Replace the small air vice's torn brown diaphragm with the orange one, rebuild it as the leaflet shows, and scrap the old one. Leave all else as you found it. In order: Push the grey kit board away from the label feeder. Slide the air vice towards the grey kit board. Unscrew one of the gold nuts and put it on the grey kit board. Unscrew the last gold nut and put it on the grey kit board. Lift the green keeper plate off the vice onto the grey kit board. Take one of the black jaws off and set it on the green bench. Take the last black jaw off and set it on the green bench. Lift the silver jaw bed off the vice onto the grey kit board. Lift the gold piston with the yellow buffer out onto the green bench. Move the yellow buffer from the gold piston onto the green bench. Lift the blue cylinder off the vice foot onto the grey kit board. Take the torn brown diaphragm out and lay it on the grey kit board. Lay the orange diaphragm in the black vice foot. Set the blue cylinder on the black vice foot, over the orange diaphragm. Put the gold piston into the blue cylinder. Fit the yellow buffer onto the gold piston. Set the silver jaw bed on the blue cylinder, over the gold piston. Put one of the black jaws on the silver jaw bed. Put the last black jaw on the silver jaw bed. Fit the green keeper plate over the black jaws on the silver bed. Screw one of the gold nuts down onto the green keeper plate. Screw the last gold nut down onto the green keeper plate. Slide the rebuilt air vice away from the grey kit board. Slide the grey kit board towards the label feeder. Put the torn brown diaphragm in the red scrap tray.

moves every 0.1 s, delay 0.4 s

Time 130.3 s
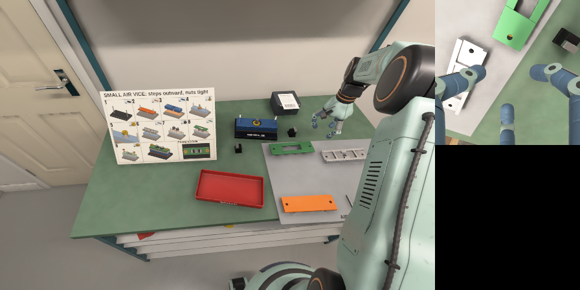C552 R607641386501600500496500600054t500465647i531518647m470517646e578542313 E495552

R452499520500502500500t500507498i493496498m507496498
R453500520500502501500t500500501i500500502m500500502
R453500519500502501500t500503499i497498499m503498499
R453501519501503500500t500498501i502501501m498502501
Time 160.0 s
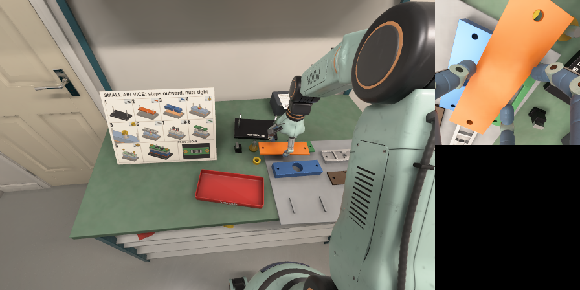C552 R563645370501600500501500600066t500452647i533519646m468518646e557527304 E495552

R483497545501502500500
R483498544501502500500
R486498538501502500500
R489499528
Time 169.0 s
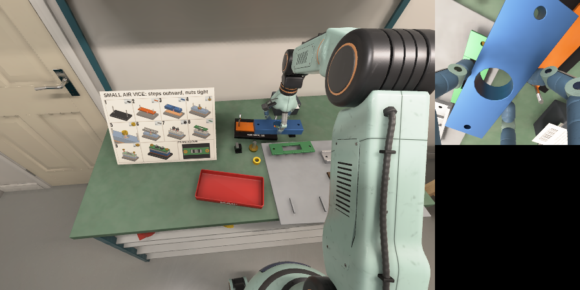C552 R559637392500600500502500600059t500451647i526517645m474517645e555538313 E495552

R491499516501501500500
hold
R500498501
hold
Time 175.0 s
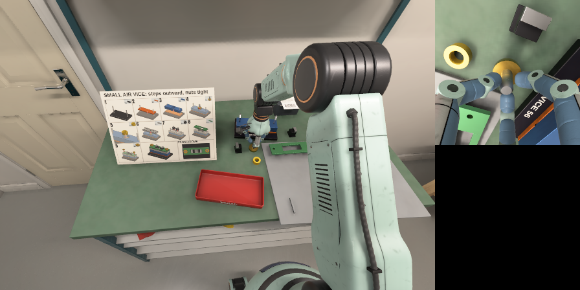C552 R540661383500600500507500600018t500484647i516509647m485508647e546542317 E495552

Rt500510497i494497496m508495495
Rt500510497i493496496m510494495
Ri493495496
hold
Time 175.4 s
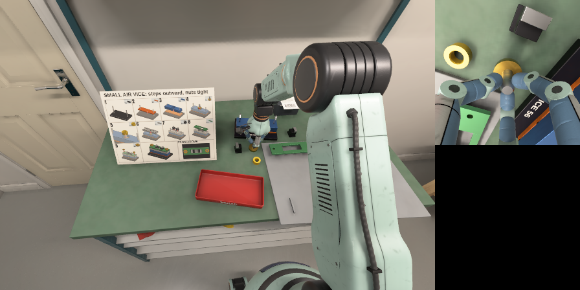C552 R540661383500600500507500600014t500485647i512507647m487507648e546542317 E495552

hold
R500494500
R500486501
R501475507502500500500i492494495
R503468515503500500500
R506468526505500499500t500508496m510493494
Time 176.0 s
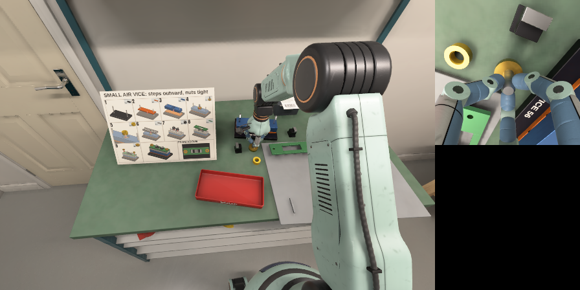C552 R540661382500600500507500600011t500488647i512508647m488508647e546542317 E495552

R508473536506500499500t500509496i491493495m511492494
R508479540507500499500t500510495i490493494m512491493
R508485539508500499500
R506490532507500500500
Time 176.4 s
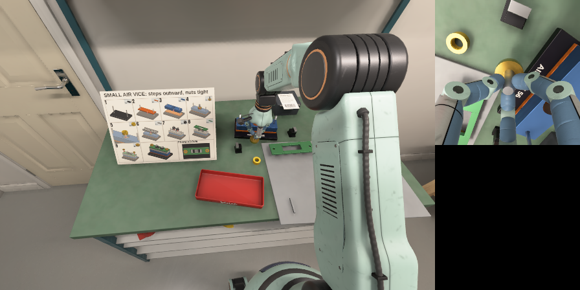C552 R541649387500600503507497600011t500487647i512507646m488508647e547538314 E495552

R504494522505500500500
R502497511
R501499503
hold
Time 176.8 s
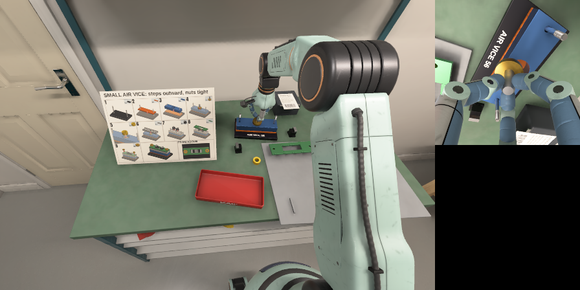C552 R545641404501599514507486599011t500488647i512507646m489507647e548542317 E495552

hold
R500505500
R500511500499500500500
R500514500498500500500
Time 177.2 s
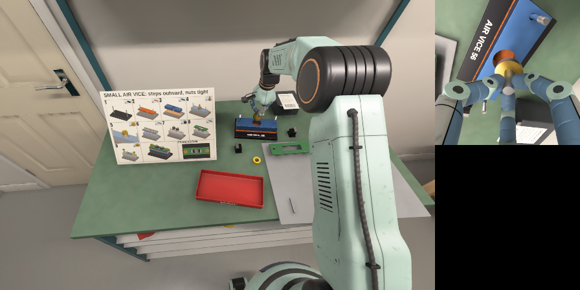C552 R546640409501599517507483598011t500488647i512507646m489507647e549544319 E495552

R501513500498500500500
R501510499
R500505500
R499502499
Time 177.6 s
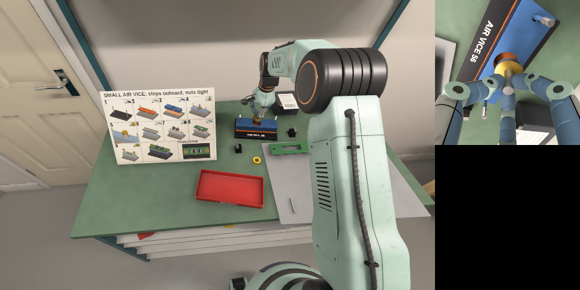C552 R546643409501599516507484599011t500488647i512507646m489507647e549546320 E495552

R500501498499500500500
R500501499497500500500
R500503502494500501500
R500504505492500501500
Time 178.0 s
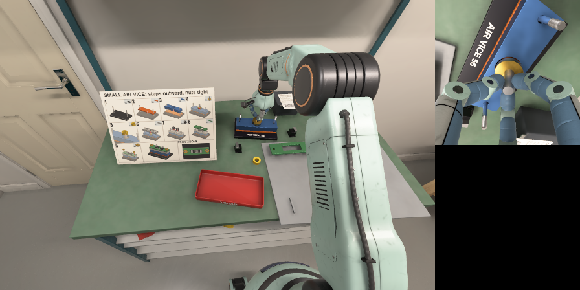C552 R546647409501599514507486599011t500488647i512507646m489507647e549548321 E495552

R501503505492500500500
R500502503495500500500
hold
hold
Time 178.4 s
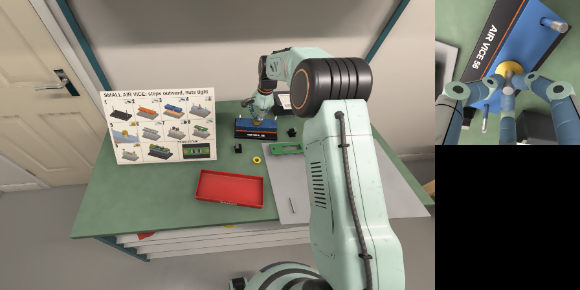C552 R546648409501600508507492599011t500488647i512507646m489507647e549551323 E495552

hold
R500505501499500500500
R500510501498500500500
R500512501497500500500
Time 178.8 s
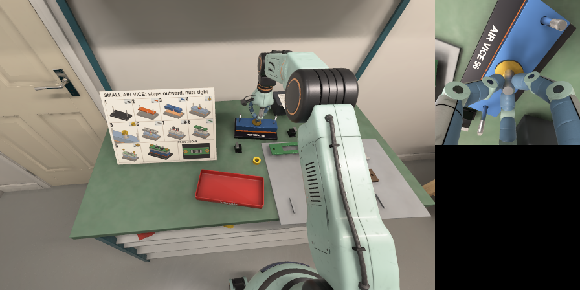C552 R546649410501600502507498600011t500488647i512507646m489507647e549558327 E495552

R500510501497500500500t500508497i492494496m508493495
R500507501t500503499i497498499m503497499
R500502501t500499500i501501500m499501500
Rt500497500i503502500m497502500
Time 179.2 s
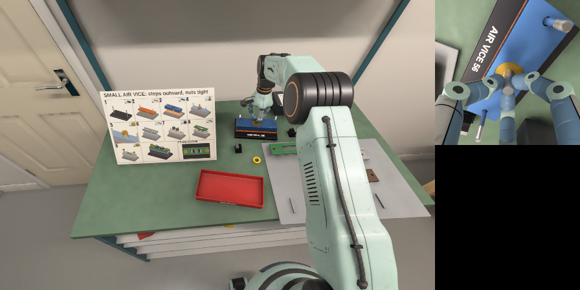C552 R546652410501600499507501600011t500488647i512507646m489507647e549561328 E495552

Rt500495499i504502499m496503499
R500501500t500490499i508504500m492504499
Rt500493499i505502500m494503499
hold
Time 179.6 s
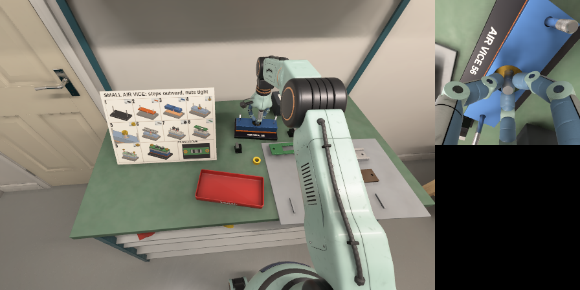C552 R546654410501600497507503600014t500486648i514508647m487508648e549565330 E495552

Rm499500500
R500495500
R500487500
R500479498
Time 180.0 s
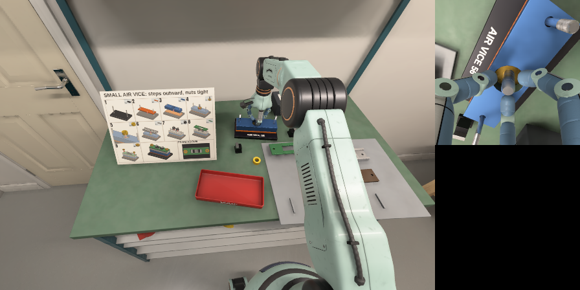C552 R546654410501600497507503600029t500477647i520511646m481512646e549565330 E495552

R500472493
R499474483t500493500i506504500m494503500
R497484468
R496495457500500500500m495503500
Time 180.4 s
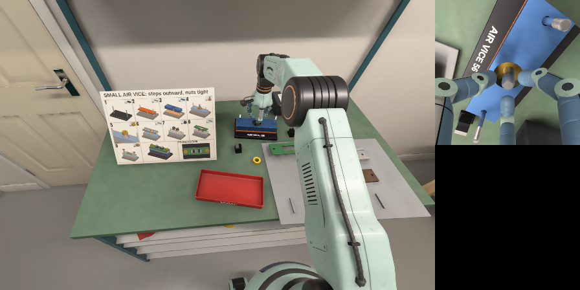C552 R546651410501600497507503600030t500477646i520511646m480511646e549564329 E495552

R495503454501500500500
R495510454
R496514454500500500500
R496516455
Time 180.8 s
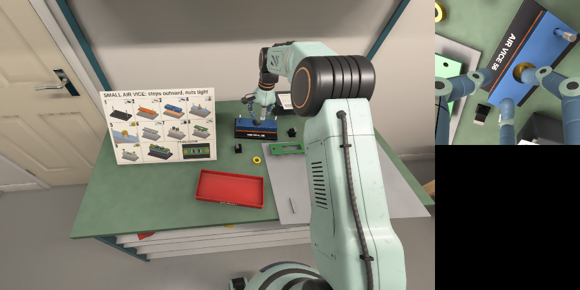C552 R545642400501600498507502600041t500471646i524514646m476514646e549550322 E495552

R496516457500500501500
R497514465
R498511474500500500500
R498507485
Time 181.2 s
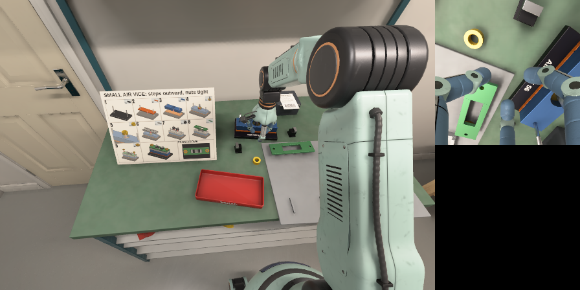C552 R543647380501600500507500600043t500470646i526515646m474515646e548535311 E495552

R499503494
hold
hold
hold
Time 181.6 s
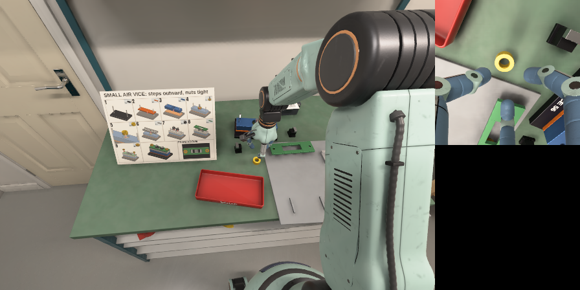C552 R542653366500600500507499600043t500470646i526515646m474515646e547529305 E495552

R500506500
R500514500
R500522501
R500527501
R500526500
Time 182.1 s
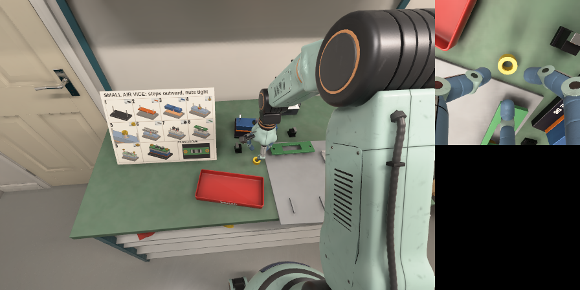C552 R542653365500600500507500600043t500470646i526515646m474515646e547529305 E495552

R500521500t500505500i495497500m505497500
R500513500t500512500i490494500m510494500
R500505500i490494500m510494500
Rt500511500i490494500m510494500
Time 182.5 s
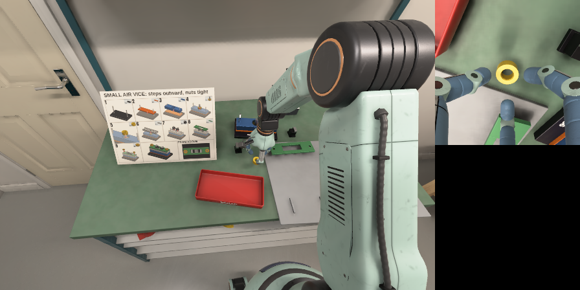C552 R542662365500600500507500600043t500470646i526515646m474515646e547534310 E495552

Rt500502499i496498498m504498498
Rt500504497i492496495m508496495
Rt500505496m508495494
hold
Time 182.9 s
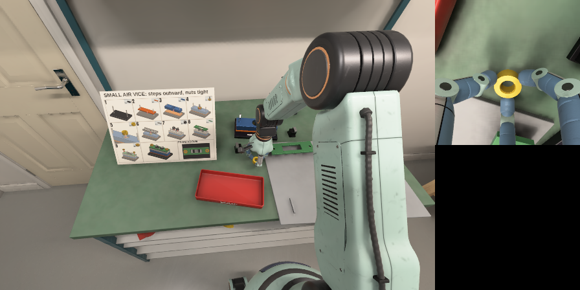C552 R542668365500600500507500600028t500479647i519511647m481511647e546537313 E495552

Rm507496497
Rt500505498
hold
R500499500
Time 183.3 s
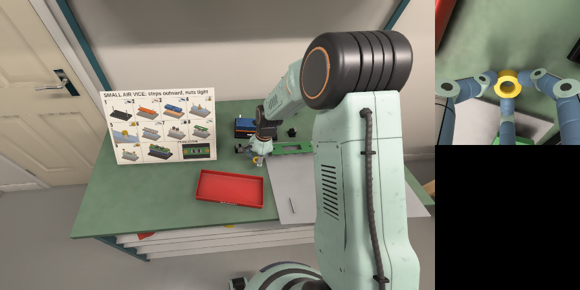C552 R542668365500600500507500600027t500479646i519511646m481510646e546537313 E495552

R500494500
R500487500
R501475504
R501465510
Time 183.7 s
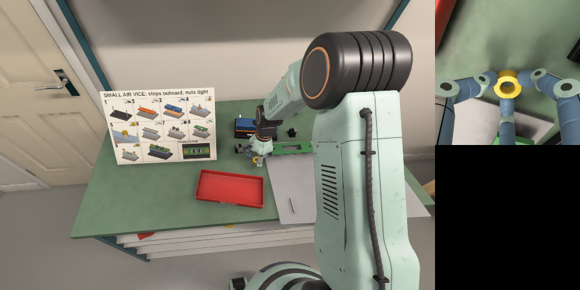C552 R542668365500600500507500600027t500479646i519511646m481510646e546537313 E495552

R502464520
R503468531
R503476541
R504484545
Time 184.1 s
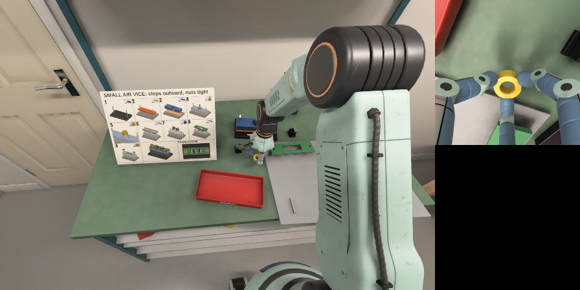C552 R542662366500600500507500600027t500479646i519511646m481510646e547534310 E495552

R504492547501500500500
R504497548
R504501547
R504503543i493496497m508497497
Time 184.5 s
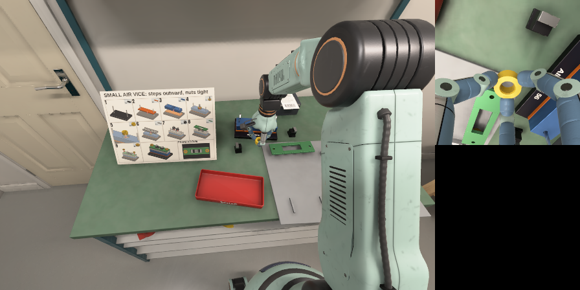C552 R543648379500600500507500600027t500479646i519511646m481510646e548533310 E495552

R503504535
R502503523
R501502511
hold
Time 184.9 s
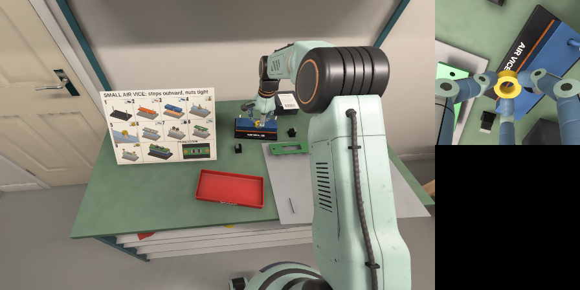C552 R545646399500600500507500600027t500479646i519511646m481510646e549547321 E495552

hold
R500500500501500500500
hold
hold
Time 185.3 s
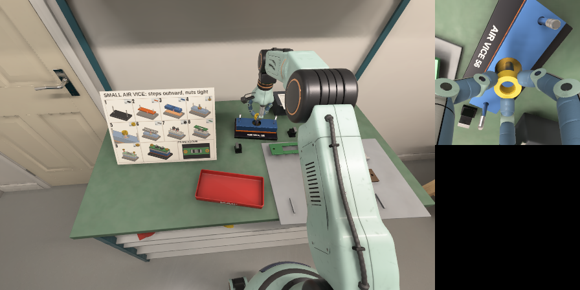C552 R546647410500600500507500600027t500479646i519511646m481511646e549559327 E495552

R501502501
R501506501
R500512500
R500516500
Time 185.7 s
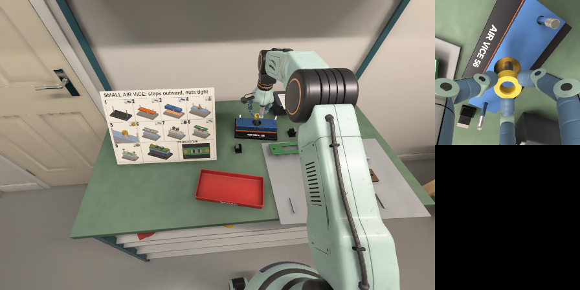C552 R546647410500600501507499600027t500479646i519511646m481511646e549558327 E495552

R500515500
R500512500t500504499i495497498m506497498
R500508500t500501499i498499499m502499499
R500504500t500499500i501501500m499501500
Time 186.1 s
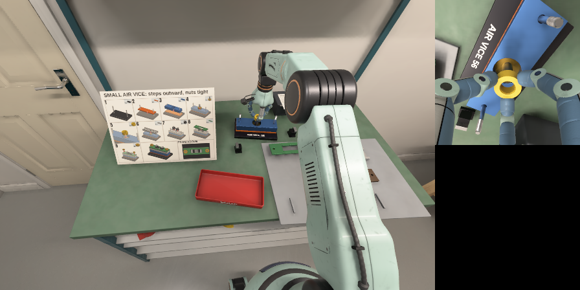C552 R546650410500600502507499600027t500479646i519511646m481511646e549560328 E495552

Rt500497500i503502500m497502500
Rt500495500i504502500m496503500
Rt500491500i507504500m493504500
Rt500493500
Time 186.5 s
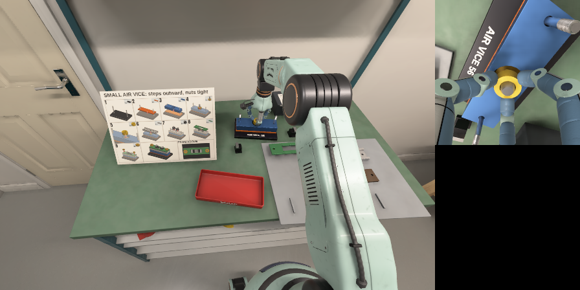C552 R546655411500600501507499600027t500479646i519511646m481511646e549562329 E495552

hold
R500499500i501501500
R500491500
R502481499t500494500i505503500m495503500
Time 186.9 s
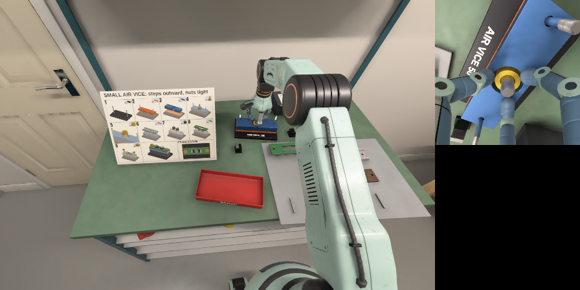C552 R546655411500600502507498600038t500473646i523513646m477514647e549562329 E495552

R511472495t500482500i516509500m484509500
R522467491499499500500t500476500i521512500m479512500
R533472487499498500500
R541482483
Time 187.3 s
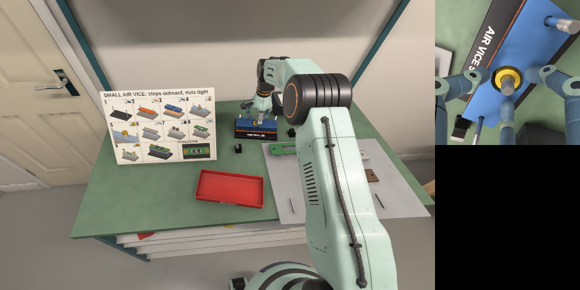C552 R546654411500600502507498600046t500469646i527515647m473516647e549561328 E495552

R545490482500498500500
R546495481499497500500
R546500481
R547503481500498499500
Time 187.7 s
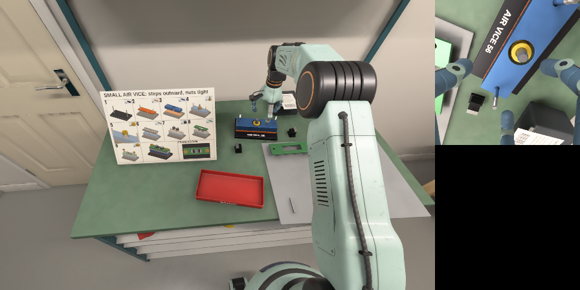C552 R555641407500600501506499600090t500446647i545526647m455526647e554552324 E495552

R546505481500497499500
R546507480
R546508481499498500500
R546509482
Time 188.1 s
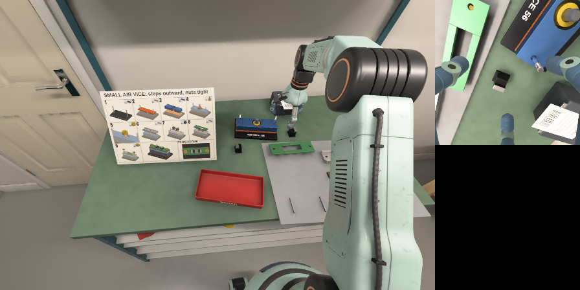C552 R575639398500600501503499600096t500444646i548528647m451528647e563545318 E495552

R545511482500498500500
R546512481500497500500
R545512481
R545513481500498499500
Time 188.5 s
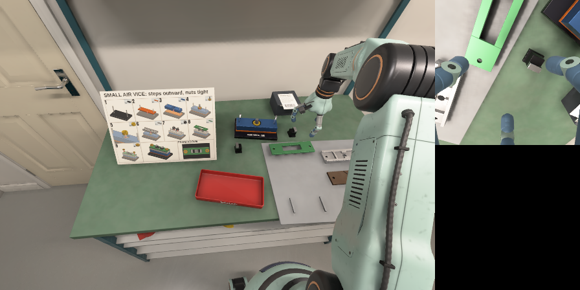C552 R596642390500600501499499600096t500444646i548528647m451528647e573543315 E495552

R544513482500498499500
R541513483500498500500
R531511488
R521508491500499500500
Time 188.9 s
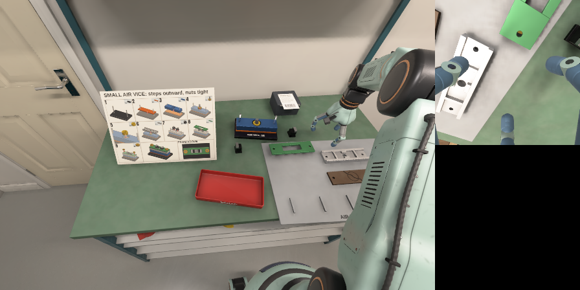C552 R616647382499600500495500600096t500444646i548528647m451528647e583544313 E495552

R511504496
R503501499
hold
hold
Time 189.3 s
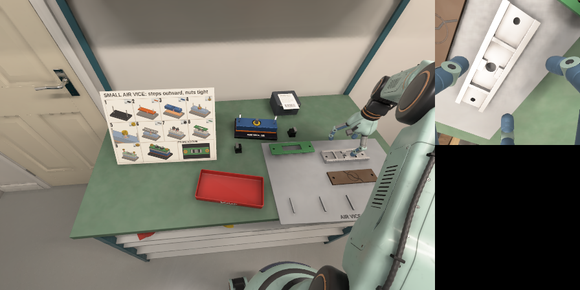C552 R634652375499600501493499600096t500444646i548528647m451528647e592548311 E495552

R500508500
R500518500
R500526500
R500527500t500507500i495497500m505497500
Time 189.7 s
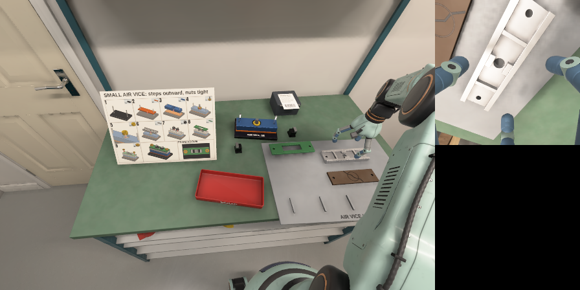C552 R637653374500600500492499600096t500444646i548528647m451528647e594549310 E495552

R500520500t500513500i489494500m510494500
R500509500500500499500t500512500m510494500
R500503500i489494500m510494500
R499501501500499500500t500498500i490494500m510494500
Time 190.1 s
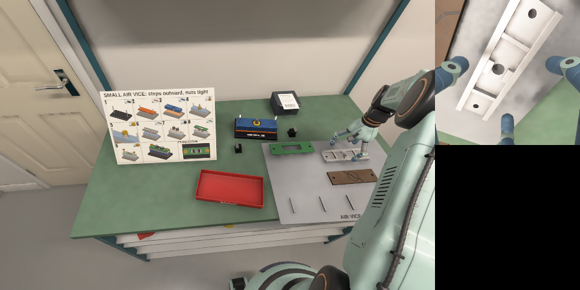C552 R637660374500600500492500600096t500444646i548528647m451528647e595553312 E495552

Rt500497500i490494500m507496500
R500501501500501500500t500504499i499498499m501499499
Rt500513498i496496498m504497498
Rt500518497i491492496m510493496
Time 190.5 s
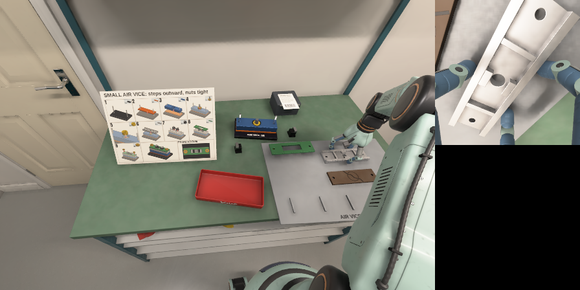C552 R637666374500600500492500600075t500453647i538522647m461522647e596556314 E495552

Rt500518497i489490496m512491496
Rt500518497i488489496m511489496
Rt500517498i491489497m507489498
R500499500i493488497
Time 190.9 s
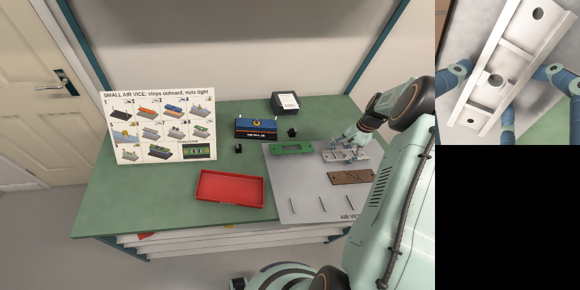C552 R636666374500600500492500600068t500452646i532520646m467520646e596556314 E495552

R500498500i494488497m505488498
R500496500
R499488501i495487497m504488497
R496477502
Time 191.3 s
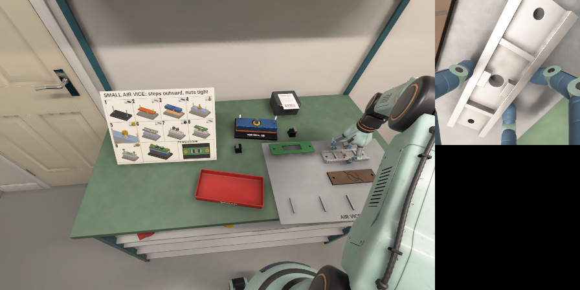C552 R637666374500600500492500600061t500452646i528519645m472519645e596556314 E495552

R488468505t500518497i496488498
R478463510500501500500i497488498m503488498
R469465514500502500500
R462472516
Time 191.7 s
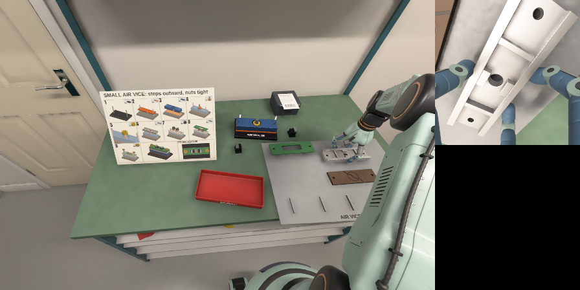C552 R636663374500600500492500600061t500452647i528518645m471518646e595555313 E495552

R459479518499502500500
R458483519500503500500i498487497m502488497
R457486519
R456489519500502500500
